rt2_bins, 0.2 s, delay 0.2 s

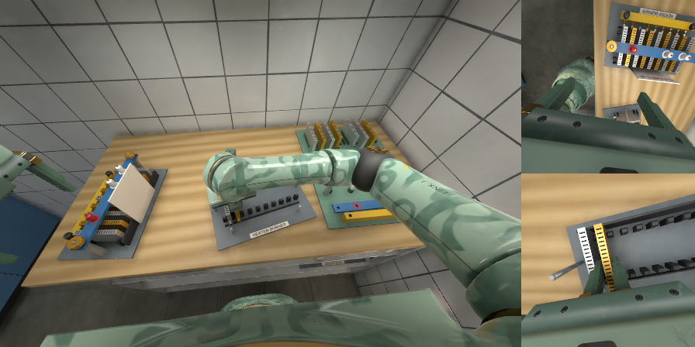R 408 48 61, 30 8 -95, 23 -97 -1, 17. L 301 344 248, 1 0 -100, 98 -18 1, 110. Base. Camera 152 -7 516, 61 -6 -79, -10 -100 0

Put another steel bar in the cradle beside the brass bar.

0 140 113 153 128 130 126 199 128 128 128 128 128 128 0 128 128 128
